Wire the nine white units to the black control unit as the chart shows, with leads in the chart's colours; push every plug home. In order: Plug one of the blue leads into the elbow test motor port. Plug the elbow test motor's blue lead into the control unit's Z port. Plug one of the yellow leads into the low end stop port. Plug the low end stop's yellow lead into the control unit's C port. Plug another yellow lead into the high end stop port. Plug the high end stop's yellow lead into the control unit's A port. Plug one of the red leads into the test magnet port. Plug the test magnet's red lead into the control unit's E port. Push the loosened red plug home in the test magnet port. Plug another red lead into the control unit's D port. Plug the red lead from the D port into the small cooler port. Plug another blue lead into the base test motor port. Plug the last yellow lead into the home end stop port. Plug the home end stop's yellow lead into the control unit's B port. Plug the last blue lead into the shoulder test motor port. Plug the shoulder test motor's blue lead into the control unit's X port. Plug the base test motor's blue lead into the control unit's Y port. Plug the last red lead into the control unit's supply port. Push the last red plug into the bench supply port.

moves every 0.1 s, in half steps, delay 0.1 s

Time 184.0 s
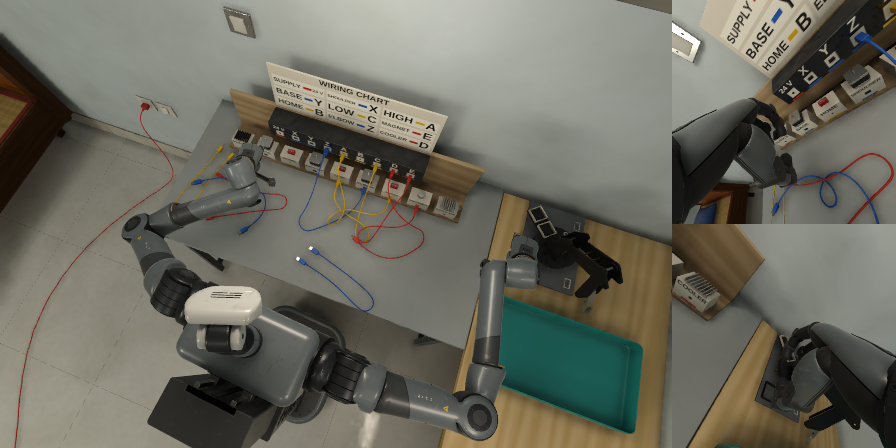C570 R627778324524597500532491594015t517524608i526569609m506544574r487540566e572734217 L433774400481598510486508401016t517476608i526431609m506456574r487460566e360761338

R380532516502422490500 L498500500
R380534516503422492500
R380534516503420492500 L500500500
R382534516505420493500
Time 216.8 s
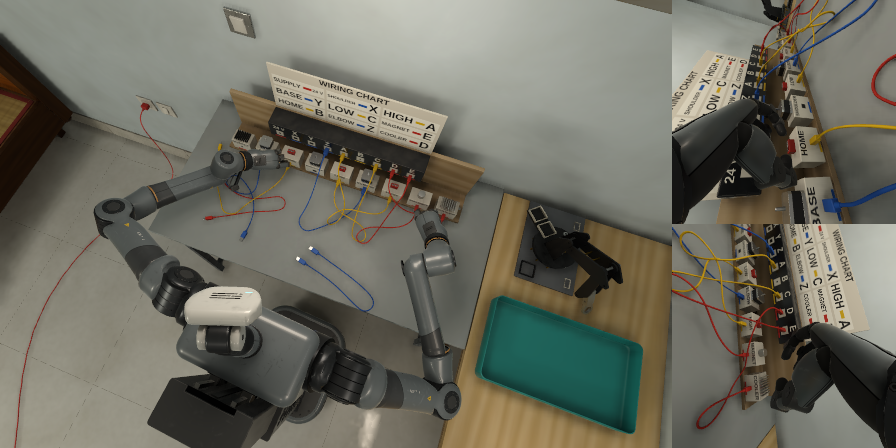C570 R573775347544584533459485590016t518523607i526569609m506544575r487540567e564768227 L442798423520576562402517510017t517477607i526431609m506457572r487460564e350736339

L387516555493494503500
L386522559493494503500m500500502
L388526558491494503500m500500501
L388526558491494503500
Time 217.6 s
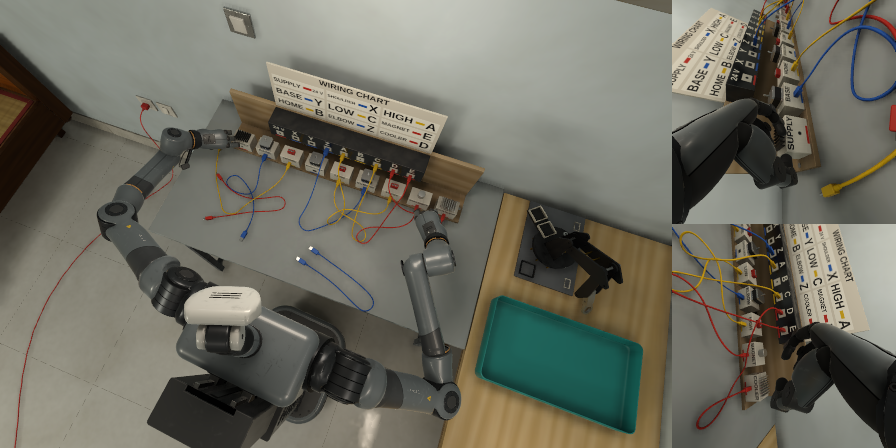C570 R572775347544584533459485590016t518523607i526569609m506544575r487540567e564768227 L394808446513582555401515501017t518477607i526431609m506456575r487460566e354743341

L449546526498496502500
L476550512
L491534505500498502500
L498512502
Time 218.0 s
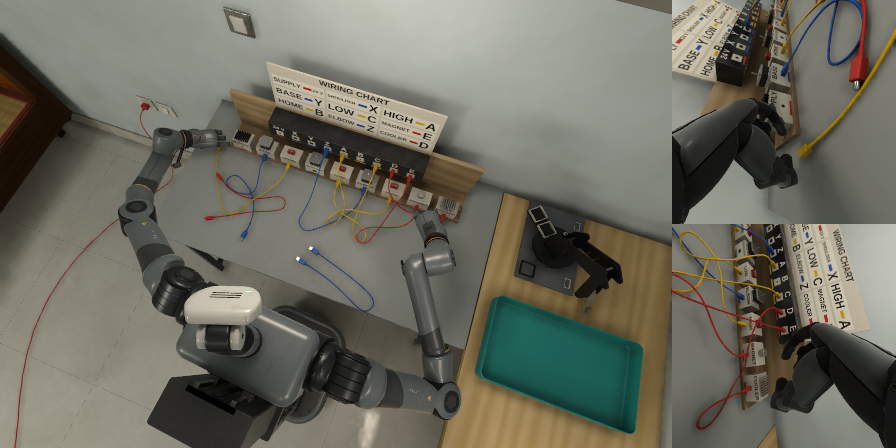C570 R573775347544584533459485590016t518523607i526569609m506544575r487540567e564768227 L386817449512583554401515499017t518477607i526431609m506456575r487460566e361751345

hold
hold
L498506500
L498514500t500498500i500503500
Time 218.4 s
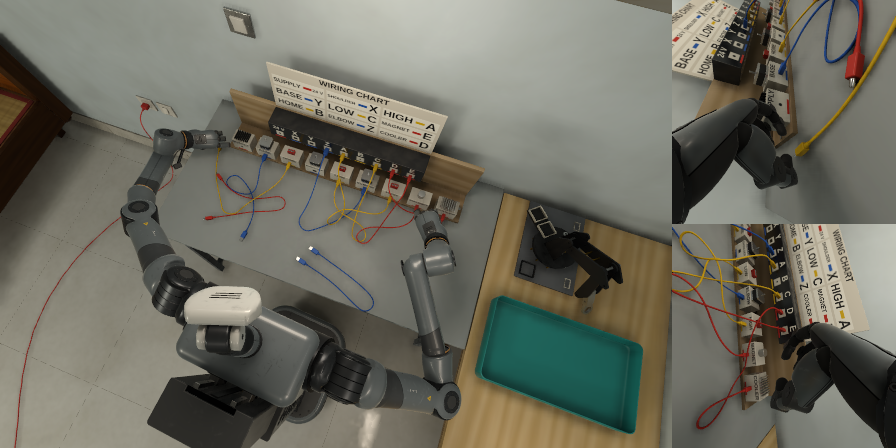C570 R573775347544584533459485590016t518523607i526569609m506544575r487540567e564768227 L386817449512583554401514499017t518477607i526431609m506456575r487460566e362751345

L500526500498498500500t500495500i500505500
L500534500498496500500i500505500
L500530498i500505500
L498520498t500498500i500505500
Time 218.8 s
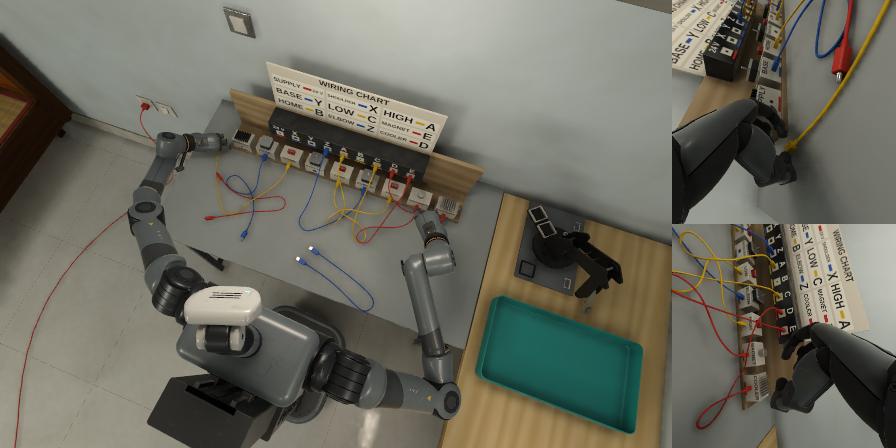C570 R573775347544584533459485590016t518523607i526569609m506544575r487540567e564768227 L386824449511584553401515497010t518472607i525436609m506456575r487460566e365755345

Li500505500
Lt500498500i500505500
Lt500497500i500505500
Lt500496500i500505500
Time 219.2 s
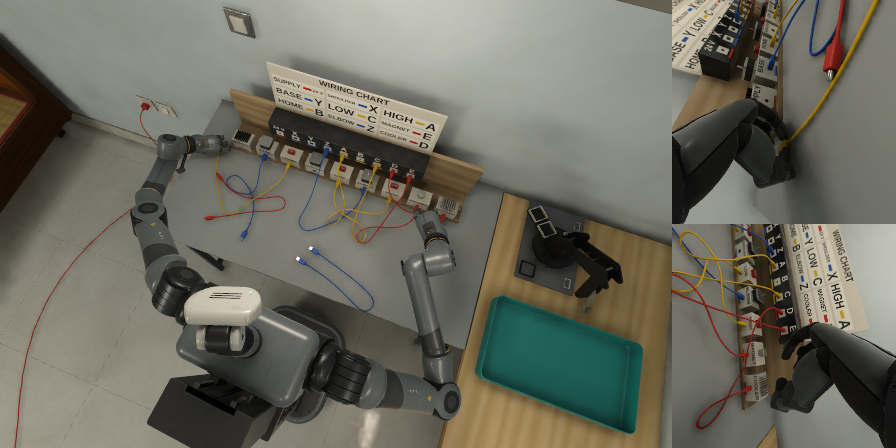C570 R573775347544584533459485590016t518523607i526569609m506544575r487540567e564768227 L386824449511584553401515497004t518470607i525443609m506456575r487460566e365756345

Lt500496500i500505500
Lt500498499i500503498
Lt501492496i499508495m500500497r500500498
Lt502486492i499513490r500500497
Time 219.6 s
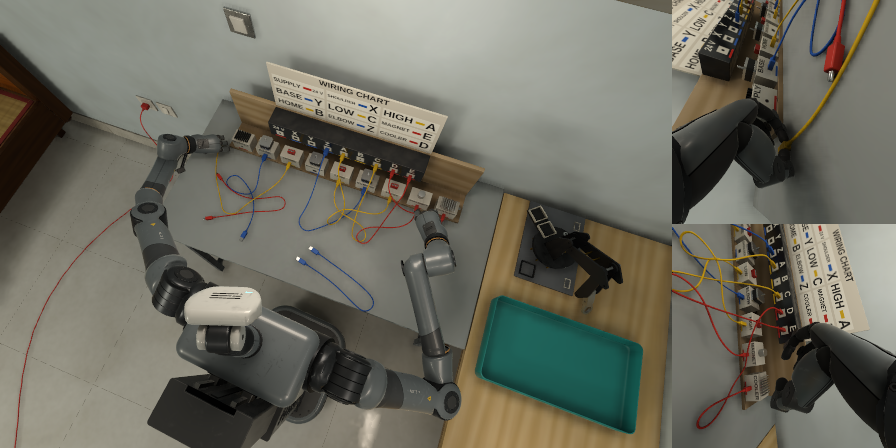C570 R573775347544584533459485590016t518523607i526569609m506544575r487540567e564768227 L386824449511584553401515497001t517468607i525445609m506456574r487460566e365756345

L500498500t502489495i499510494m500500497
L500486500t501493497i499507496m500500497r500500497
L502470500t501494498i499506497m500500497r500500497
L507444497i500506496m500500497
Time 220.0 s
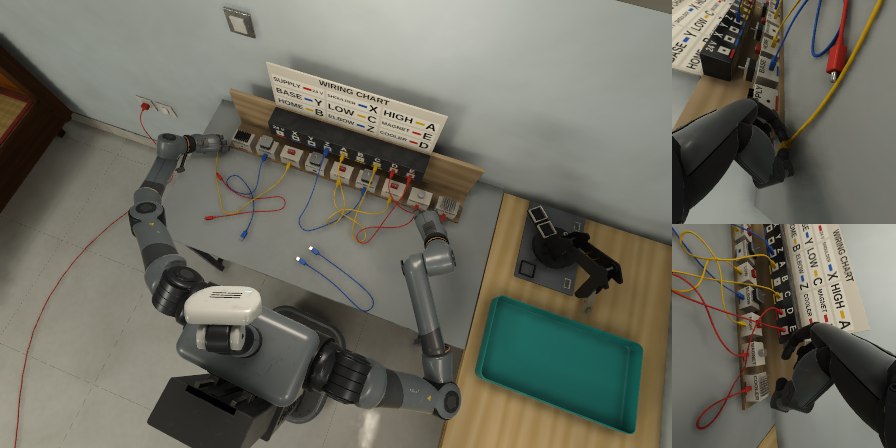C570 R573775347544584533459485590016t518523607i526569609m506544575r487540567e564768227 L386822449511584553401515497001t517468607i525445609m506456570r487460562e363754345

L518424491m500500497r500500497
L543424477
L571440464500504500500t502494497m500500497r500499497
L593454455
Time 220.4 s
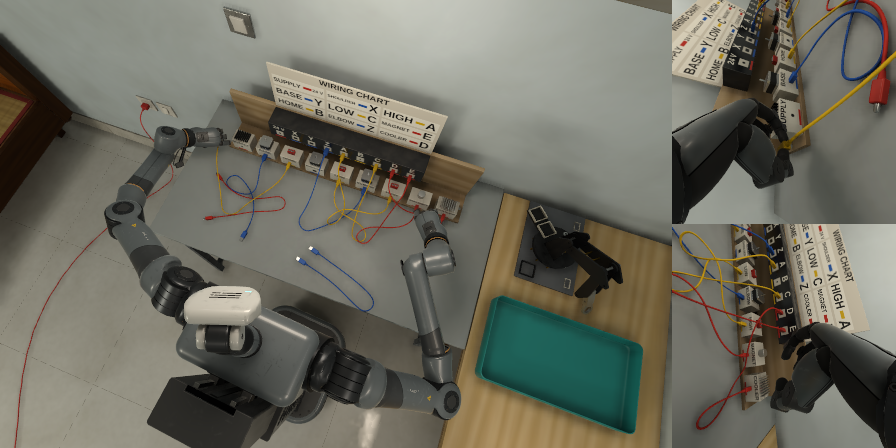C570 R572775347544584533459485590016t518523607i526569609m506544575r487540567e564768227 L395807445511584554401514498001t517468607i525445609m506456566r487459559e353741340

L606464451500506500500
L611466448m500499498r500499499
L611466448500506498500
L609466448500506498500r500499499
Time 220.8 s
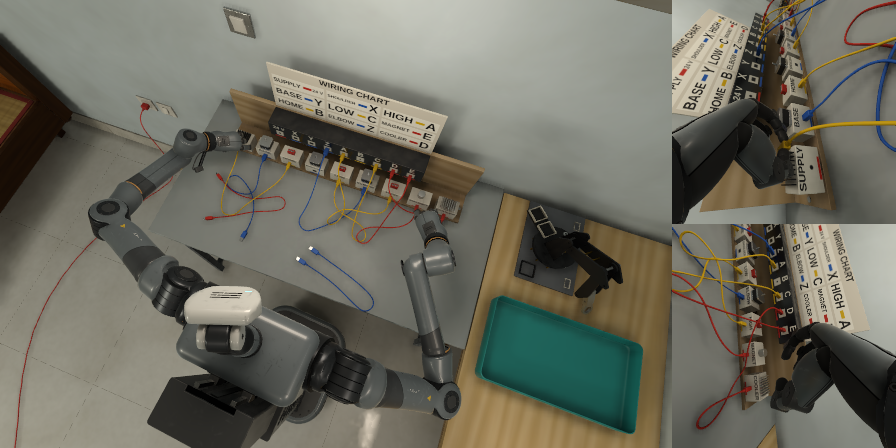C570 R573775347544584533460485590016t518523607i526569609m506544575r487540567e564768227 L418799434512584554401514501002t517468607i525445608m506455564r487458557e350734338

L609466448498506500500
L611464448500506500500t502493497i500507496
L611466448500506500500
L611468448t502494498i500506497
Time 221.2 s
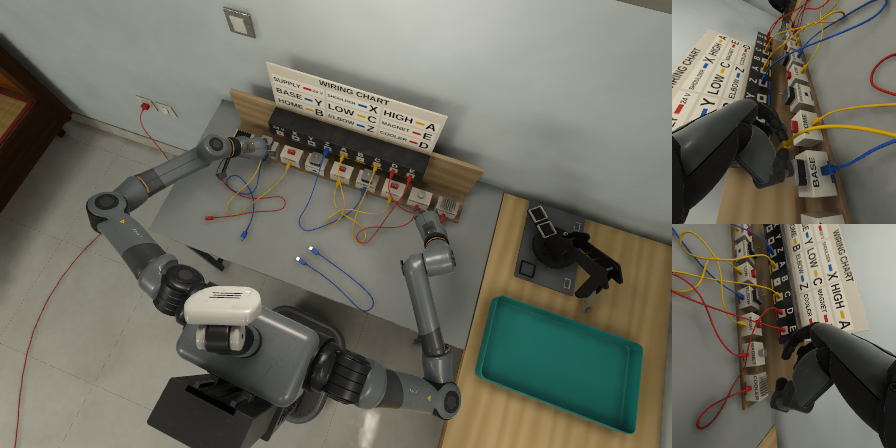C570 R573775347544584533460485590016t518523607i526569609m506544575r487540567e564768227 L442792423514584553401514505002t517468607i525445608m506455564r486458556e353728342

L611466448500506498500t502493497i500507496
L609466448t502491497i500508495
L609466448498506500500t501492497
L609464448t501493497i499507496e568432538
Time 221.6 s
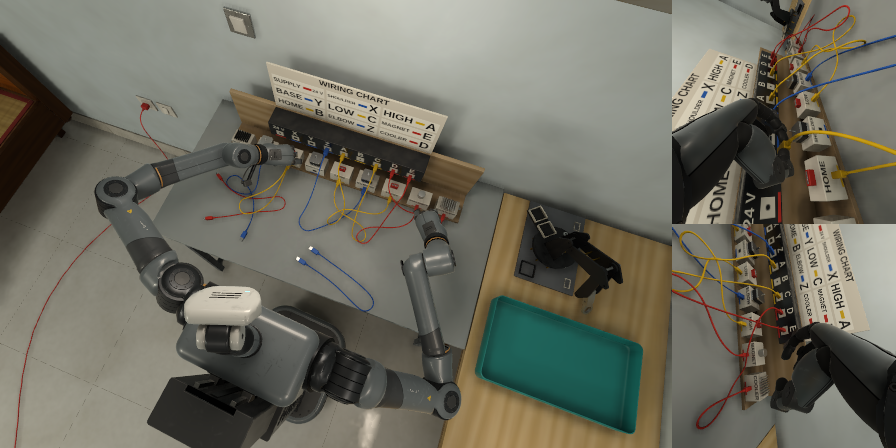C570 R573775347544584533460485590016t518523607i526569609m506544575r487540567e564768227 L463786414516583553401515508002t517468607i525445609m506455564r486458556e360722348

L609466448500504502500t502492496i500509494
L608464450500506500500t502490495i499510493
L608466450500506500500t502488494i499512492
L607470448t502489495i499511493
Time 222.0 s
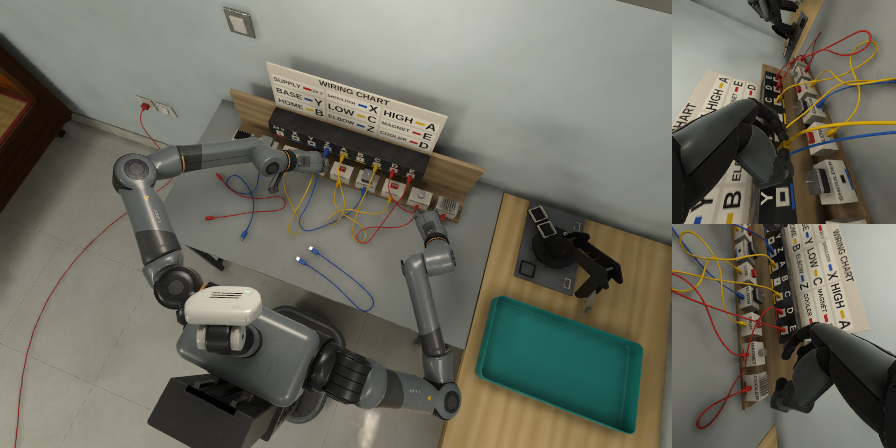C570 R573775347544584533460485590016t518523607i526569609m506544575r487540567e564768227 L490778402519583552402514512001t517468607i525445608m506455564r486458556e383703357

L604478451500504500500t502492497i499508495r500499500
L596504464t502490496i499510494
L579534479500502500500t502488495i499511493
L556550508500502500500t503486493i499513491
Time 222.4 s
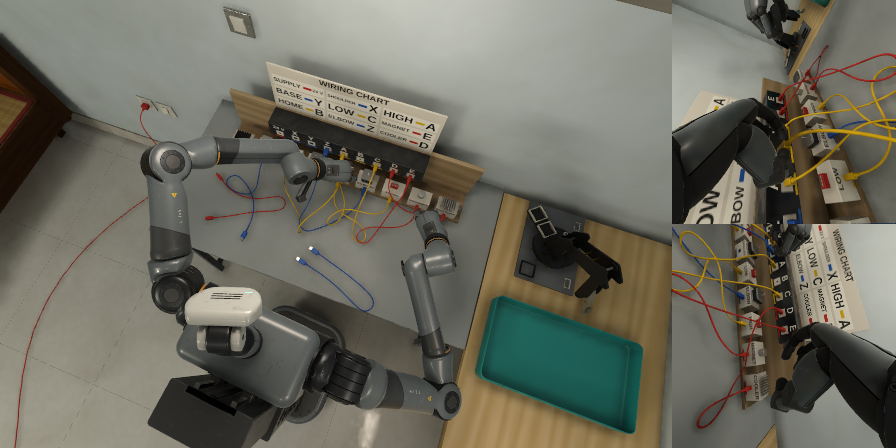C570 R573775347544584533460485590016t518523607i526569609m506544575r487540567e564768227 L511779394520583552402514514001t517468607i525445608m506455563r486457556e408692357

L535554531500502500500t503485493i499514490
L523536545
L518514546t503483492i499516490
L512502539
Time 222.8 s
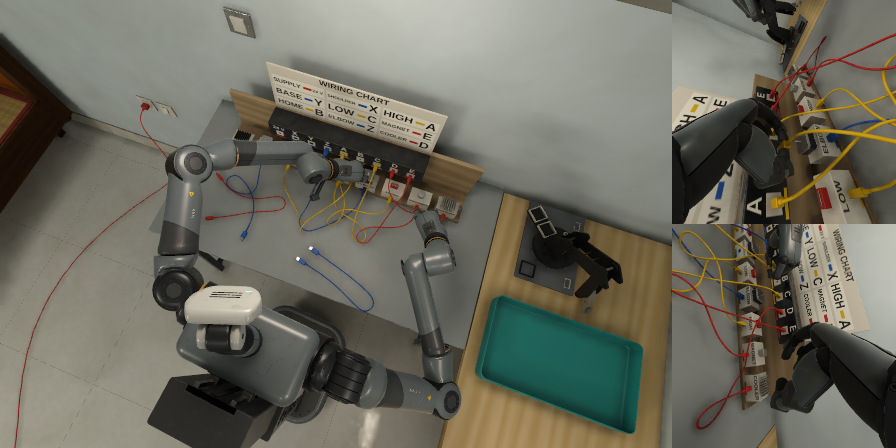C570 R572775348544584533459485590016t518523607i526569609m506544575r487540567e564768227 L517787402519584551402514515001t517468607i525445609m506455564r486457556e410708362

L506500523
L502500511
Lt503484493i499515490
Lt502489495i499511493m500500499r500500499
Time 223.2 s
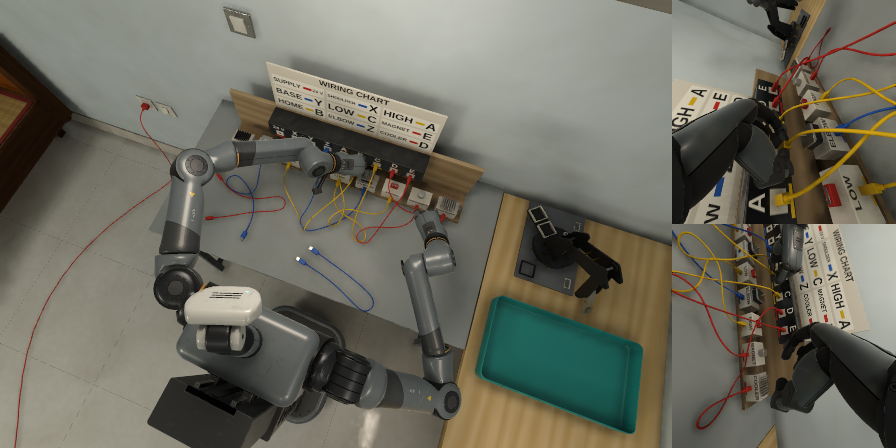C570 R573775347544584533459485590016t518523607i526569609m506544575r487540567e564768227 L518787405520584551402514515001t517468607i525445609m506455563r486457556e409713363

L500498500t501492497i499508495
hold
Lt502492497
Lr500500501
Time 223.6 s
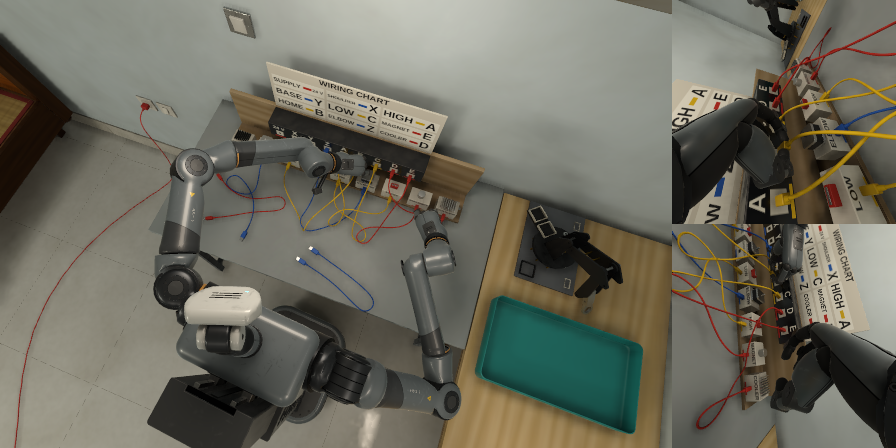C570 R573775347544584533459485590016t518523607i526569609m506544575r487540567e564768227 L518787405520583551402514515001t517468608i525445609m506455563r486457555e409713363

L500500500
L500500500498502500500
L502502500
L501502504496502499500
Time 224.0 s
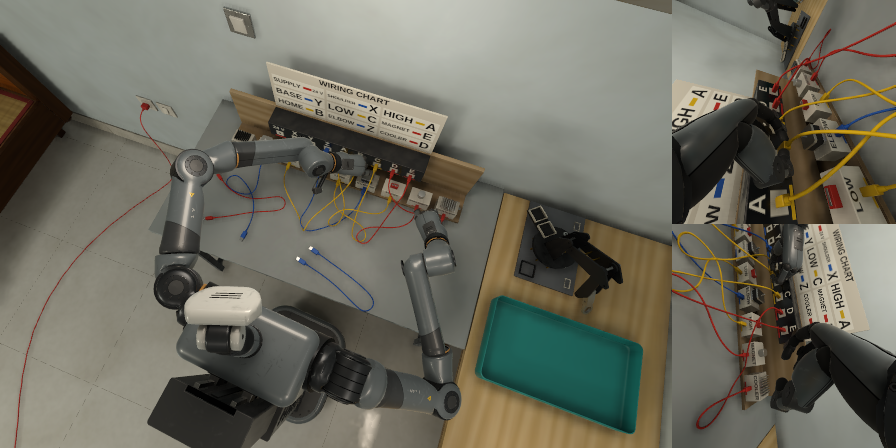C570 R573775347544584533459485590016t518523607i526569609m506544575r487540567e564768227 L518787405520584551402514516001t517468608i525445609m506455563r486457556e408715363

L501500504
L501500506
L505500509
L506502511
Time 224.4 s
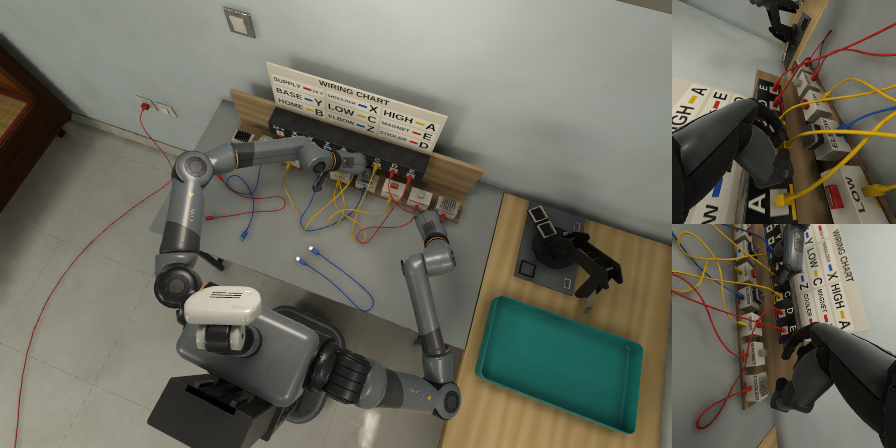C570 R573775347544584533459485590016t518523607i526569609m506544575r487540567e564768227 L519787406521584549402515516001t517468608i525445609m506455563r486457556e408718364

L504500511505500497500
L503498509511500496500
L499500506517500493500
L500498502522500492500t502491496i499510494m500500501
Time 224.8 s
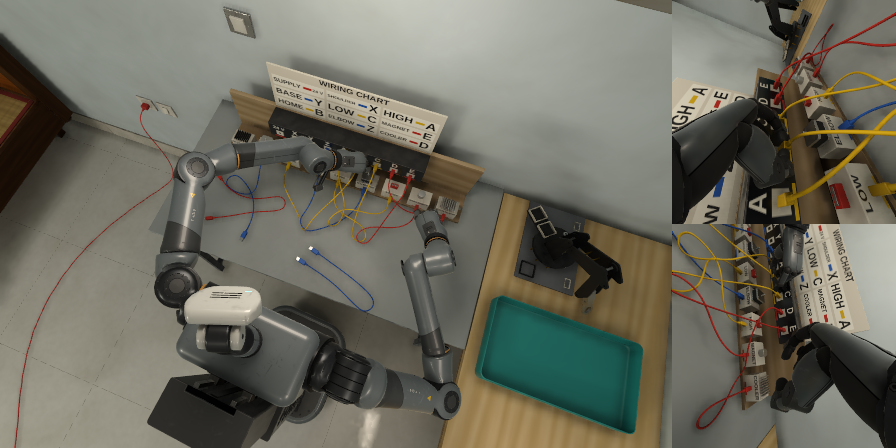C570 R573775347544584533459485590016t518523607i526569609m506544575r487540567e564768227 L520787408523580555403516518001t517468608i525445609m506455563r486457556e409718364

L500500502517500493500t502490496
L500500502511500496500
L498500502507498497500t502489495i499511493
Lt502487494i499513492
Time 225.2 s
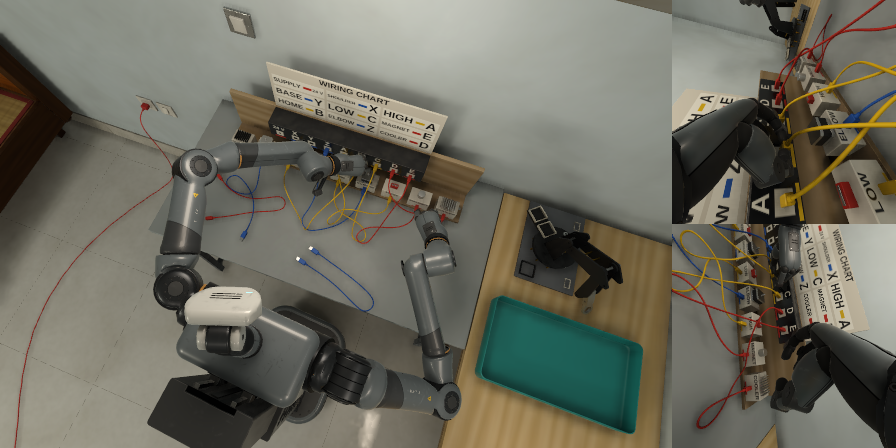C570 R573775347544584533460485590016t518523607i526569609m506544575r487540567e564768227 L520787408526573563404518519001t517468607i525445609m506455563r486457556e412710362

Lt503485493i499514490
Lt504484492i499516489
Lt503483491
L501500506
L501498508
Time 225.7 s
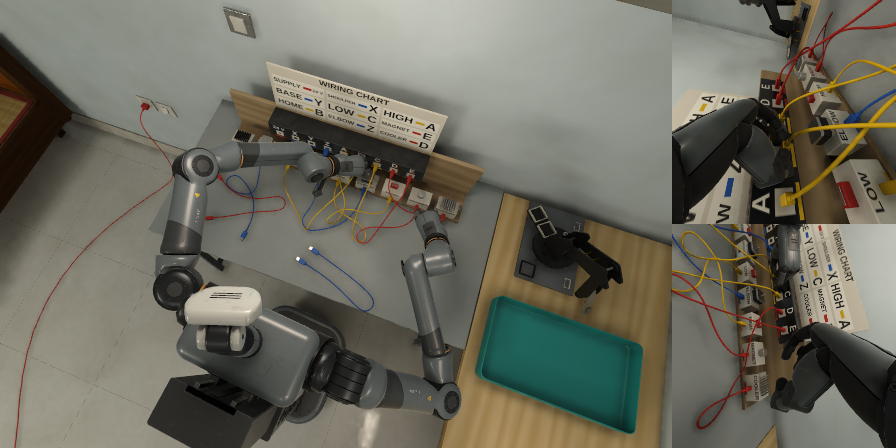C570 R573775347544584533459485590016t518523607i526569609m506544575r487540567e564768227 L520787408526573563404518519001t517468607i525445609m506455563r486457556e413710362

L502498514
L505498519
L504498521500500500500
L502498521
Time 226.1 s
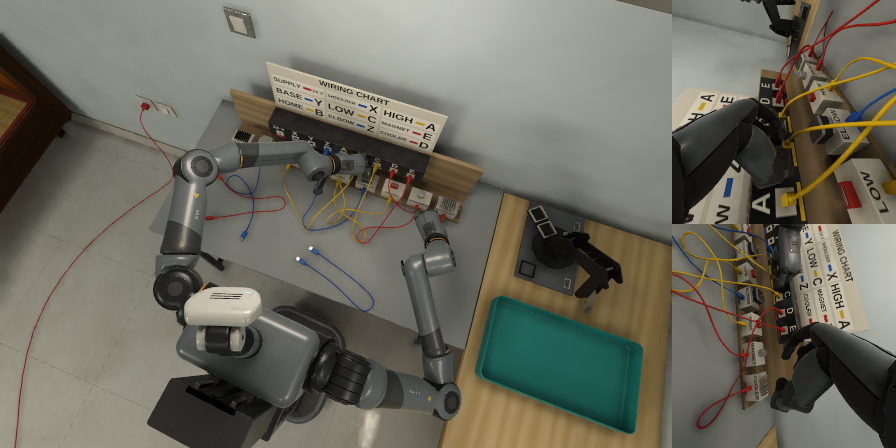C570 R573774347544584533459485590016t518523607i526569609m506544575r487540567e564768227 L520787410526573563404518519001t517467607i525445609m506455563r486457556e411715363

hold
L501498518
hold
hold
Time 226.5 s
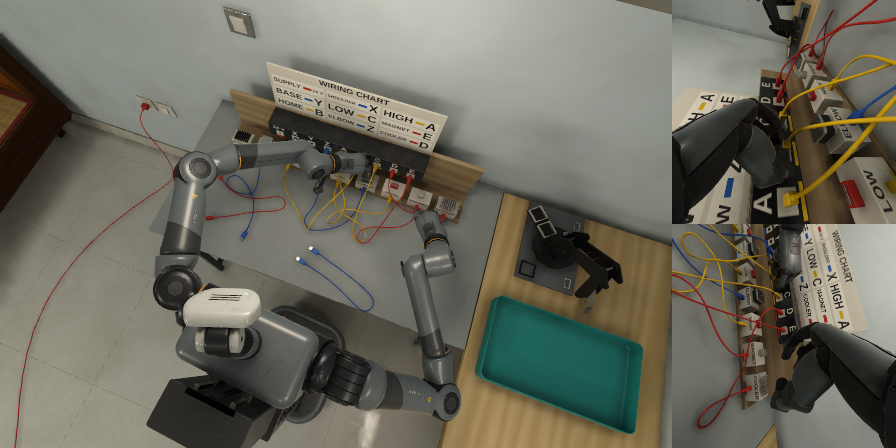C570 R573774347544584533459485590016t518523607i526569609m506544575r487540567e564768227 L520787410527573563404518520001t517467607i525445609m506455563r486457556e410716363

L500500510502498498500
L497500506504498499500
L496500499504498499500
L494498497504498499500
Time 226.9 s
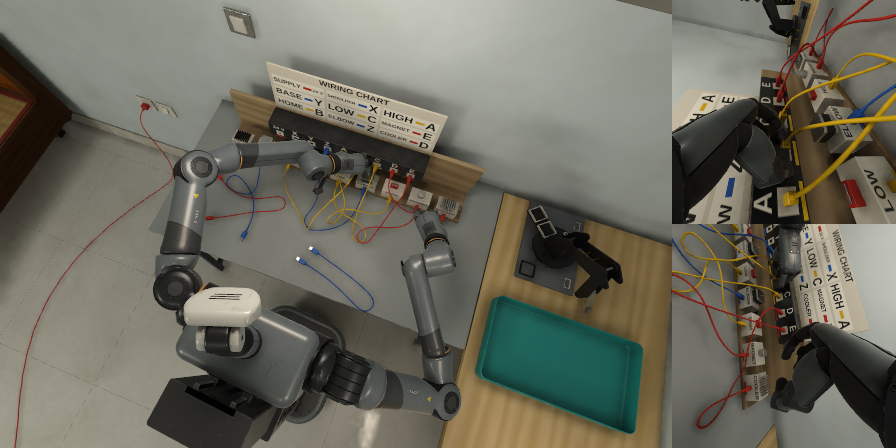C570 R573775347544584533460485590016t518523607i526569609m506544575r487540567e564768227 L520787410527571565404518520001t517467607i525445609m506455563r486457556e413711362

L494498497e520466489
L494498497500498500500e514476492
Le505490497
hold
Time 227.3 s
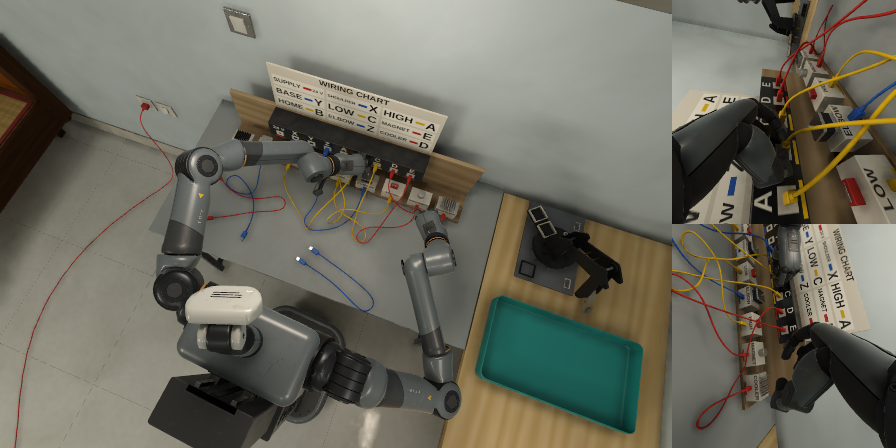C570 R573775347544584533460485590016t518523607i526569609m506544575r487540567e564768227 L520787410527570566404519519001t516467607i525445610m506455563r486457556e416707361

hold
L498498502
L499498504502498500500
L500498510504498499500
